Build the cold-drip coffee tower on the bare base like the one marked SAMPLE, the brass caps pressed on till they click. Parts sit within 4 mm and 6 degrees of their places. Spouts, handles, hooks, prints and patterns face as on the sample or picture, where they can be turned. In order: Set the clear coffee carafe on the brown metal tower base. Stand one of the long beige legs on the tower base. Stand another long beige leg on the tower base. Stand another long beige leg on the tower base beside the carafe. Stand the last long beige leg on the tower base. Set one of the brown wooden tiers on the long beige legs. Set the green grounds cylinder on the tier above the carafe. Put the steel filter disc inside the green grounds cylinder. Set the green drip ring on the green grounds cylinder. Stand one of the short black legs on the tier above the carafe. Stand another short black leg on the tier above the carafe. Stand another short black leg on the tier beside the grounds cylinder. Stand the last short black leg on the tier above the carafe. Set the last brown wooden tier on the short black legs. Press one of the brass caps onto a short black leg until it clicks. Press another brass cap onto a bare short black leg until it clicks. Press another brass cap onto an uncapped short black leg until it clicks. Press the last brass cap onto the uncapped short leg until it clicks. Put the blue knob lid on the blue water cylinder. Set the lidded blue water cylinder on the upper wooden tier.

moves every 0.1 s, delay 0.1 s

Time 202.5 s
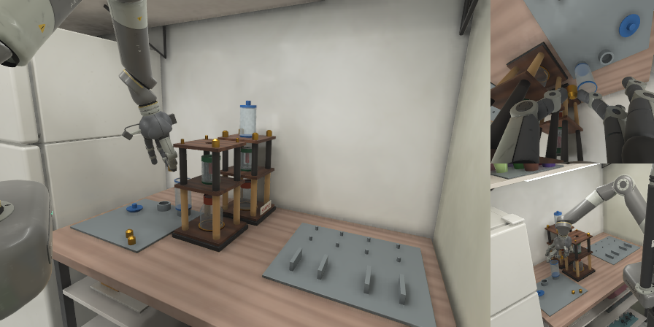C512 R439545472523595523446493584015t500480675i530597675m500518677r470597675e443430373

R506446502
R510448502500501499500
R514454504
R520463505
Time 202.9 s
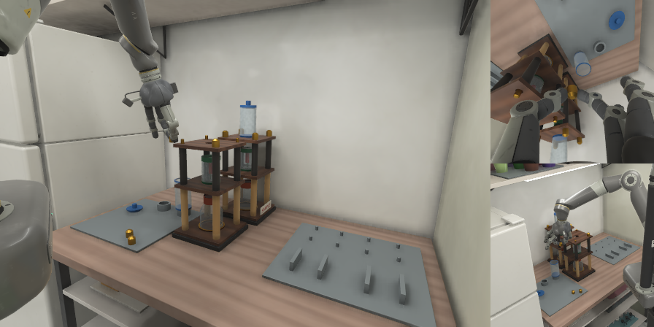C512 R441521473524594523446493584015t500480675i530595676m500518677r470595676e440424365

R529476507
R535488508
R540498510
R540505510
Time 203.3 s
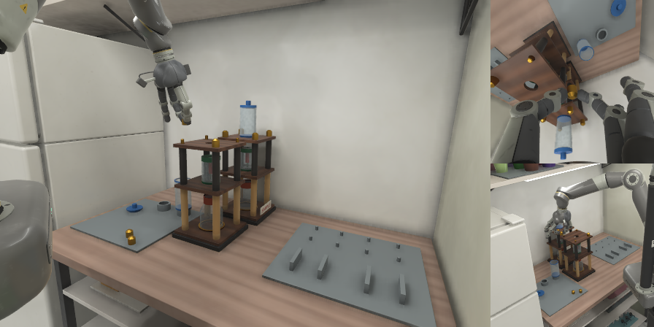C512 R453510475524594523446494584015t500480675i530595676m500518677r470595676e442423363

R532510508
R521512505
R509510502
R502507500
